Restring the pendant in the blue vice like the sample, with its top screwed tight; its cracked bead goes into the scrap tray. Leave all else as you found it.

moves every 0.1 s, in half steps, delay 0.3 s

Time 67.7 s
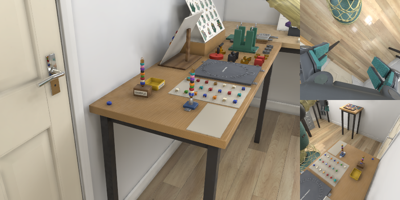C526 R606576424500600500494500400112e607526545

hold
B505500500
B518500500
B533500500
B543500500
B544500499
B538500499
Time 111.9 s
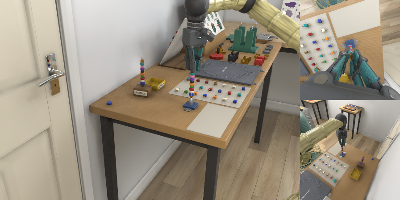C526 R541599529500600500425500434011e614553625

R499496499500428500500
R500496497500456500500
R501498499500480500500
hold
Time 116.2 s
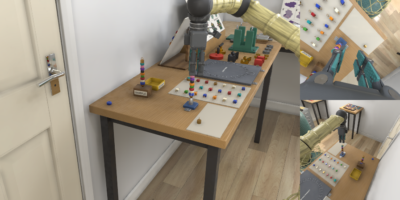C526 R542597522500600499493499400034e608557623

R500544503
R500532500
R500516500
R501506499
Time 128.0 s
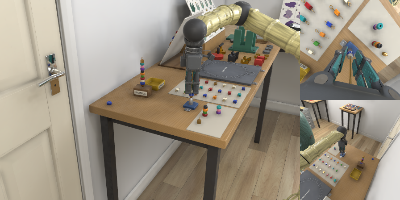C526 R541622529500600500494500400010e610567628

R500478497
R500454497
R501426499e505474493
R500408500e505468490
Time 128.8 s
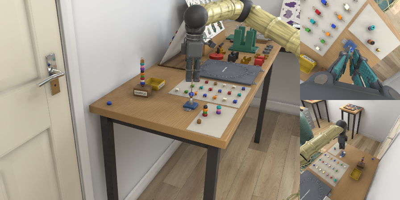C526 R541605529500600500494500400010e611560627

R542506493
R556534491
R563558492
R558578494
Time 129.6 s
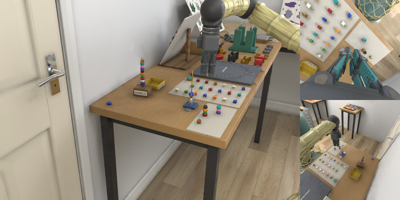C526 R558609527499600500494500400010e617562632

R507578499
R501556499
R499534499
R500516500500500500523
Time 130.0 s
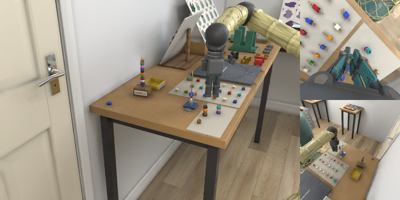C526 R562630527500600500493500400010e616571634

R501506499
hold
hold
hold
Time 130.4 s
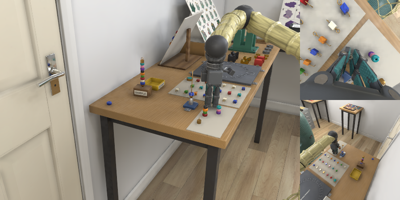C526 R562637527500600500493500400020e615572634

hold
R497480500500500506500
R490460501501500510500
R476448503502500520500e511488503
R459448505502500530500e514486504
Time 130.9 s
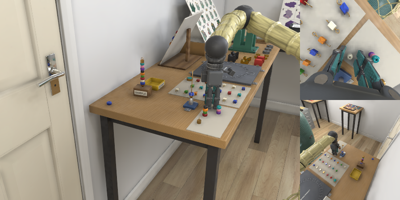C526 R562637527500600500494500400033e616572635

R450456507504500534500e513484502
R447462507502500536500e512492505
R446474505502500533500
R450488507503500527500
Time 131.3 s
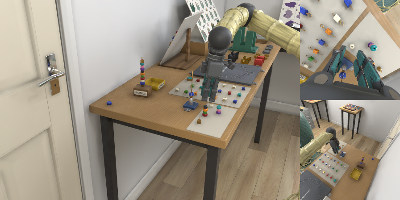C526 R555626528482598501493500400033e618568635

R466508504502500517500
R483524502502500511500
R493524501501500507500
R499514499
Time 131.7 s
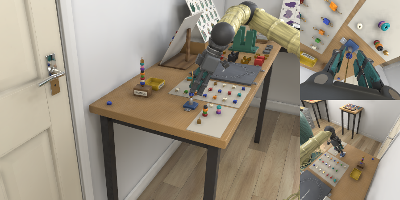C526 R544621529461592503493500400033e619568636

R501506499
hold
hold
R500498497500500500480
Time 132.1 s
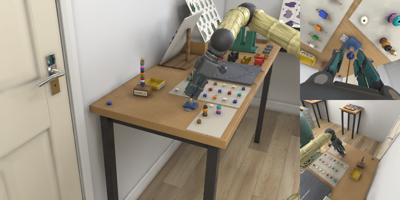C526 R542626529458591503493500400033e619570636

R500500497
hold
R500500500
hold
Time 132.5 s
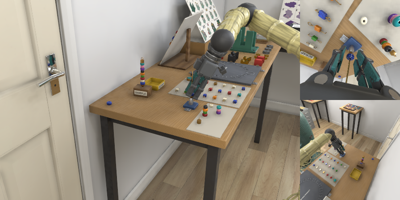C526 R543626529458591503493500400025e619570636

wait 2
R500478500
R500454500
R501426499e507476496
R500410497e506468492
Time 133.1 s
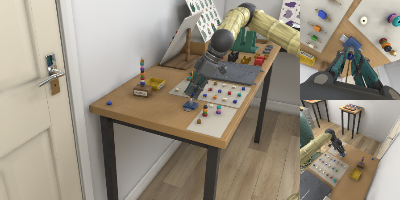C526 R542626529458591503493500400018e619569636

R499402499e508464491
R500406500e509464492
R495426507499502499500e507474493
R488452516500504497500e506484498
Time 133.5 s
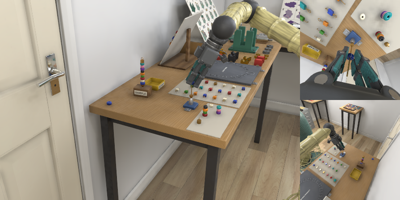C526 R543608529458591503493500400018e621562635

R474478537500504497500e507502505
R460496557500506494500
R450514574499510493500
R444528579499512490500
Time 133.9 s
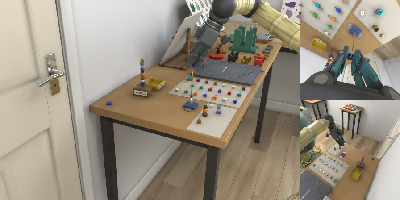C526 R541594532459591504492500400018e623559634

R446538580499512490500
R446542580499514490500
R447542579498514489500e494528505
R447546576498514489500e490528504
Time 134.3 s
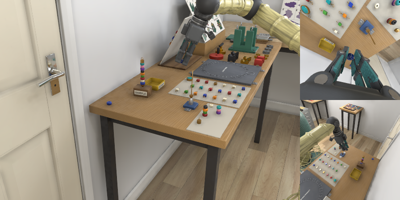C526 R529598548466594505485500401018e624564637

R447550576499514490500e489526502
R449550575499514490500
R452552569498512491500
R455554561498510494500
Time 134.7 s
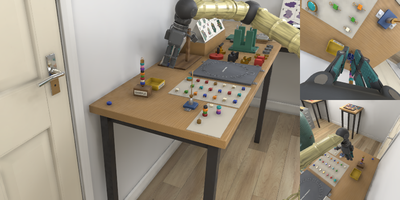C526 R517608566476597506474500403018e623570638

R469548544499506496500
R483540526
R492522509
hold
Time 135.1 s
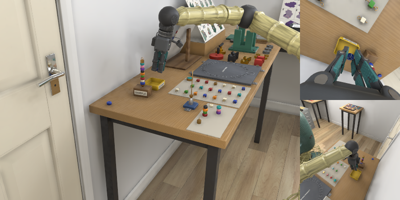C526 R507620580483598505466499406018e620574638

R500498497500502500500
hold
hold
hold
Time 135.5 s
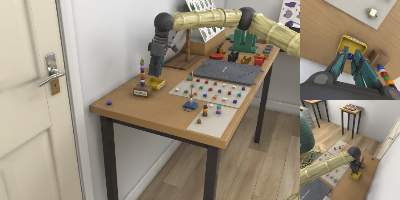C526 R505624583483598506466500406018e620575638

hold
hold
R500496497
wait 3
R503520497500498500500
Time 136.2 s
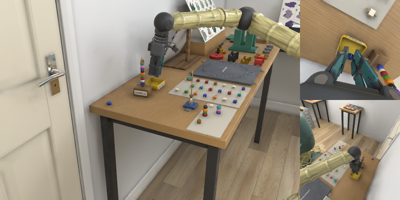C526 R505624582484598506465500406018e620575638

R507540496500496500500
R506548498
R503544497
R500532497
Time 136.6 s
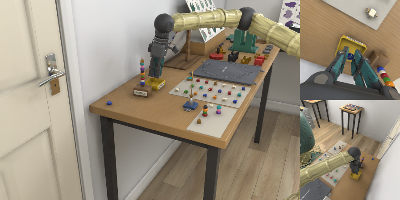C526 R506628582484598506466500406018e620576638

R501518499500500500510
R501506499
hold
hold
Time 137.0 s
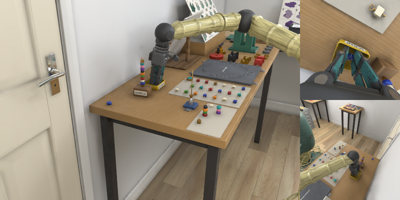C526 R506636582484599505467500406023e620579639

hold
hold
R499478499500500500505
R499452499
R500424497e496480493
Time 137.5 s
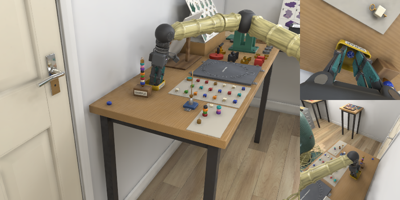C526 R506636582484599505467500406029e620579639

R499406496500502497500e492474488
R493398493500504497500
R491396490500504497500
R487396485500506497500
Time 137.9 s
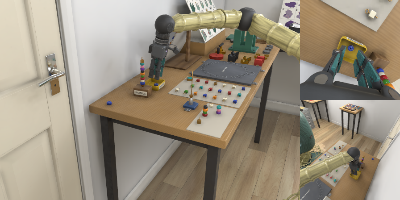C526 R506621582484599505466500406034e619574637

R480398480499506496500
R469402471499506496500
R462408464500506497500
R455422455500506497500
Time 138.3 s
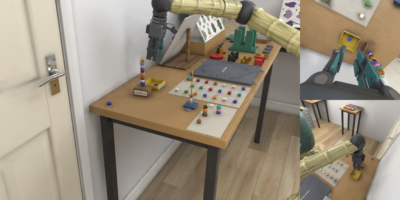C526 R503598579487599505463500407034e615564631

R446434449499506496500e439468431
R434456441499506496500
R427474433499506499500
R425492430499506499500
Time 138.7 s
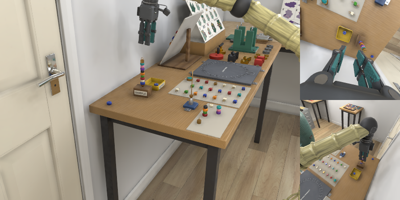C526 R493580569491599504458500409034e603554617

R425508430500508497500
R425530430500508497500
R429546435499506499500
R438562445499506499500
